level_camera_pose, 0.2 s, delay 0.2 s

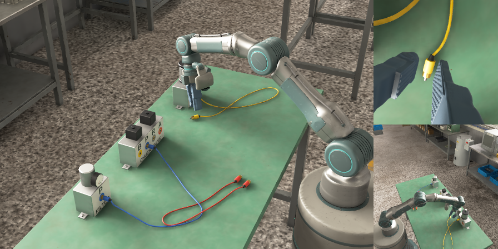R 27 1131 1745, 12 95 -29, 36 -32 -88, 23. Base. Camera 1180, -1 57 82, 100 1 0
R507783686512595471536468412023 B500500500

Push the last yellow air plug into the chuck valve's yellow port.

R508787684
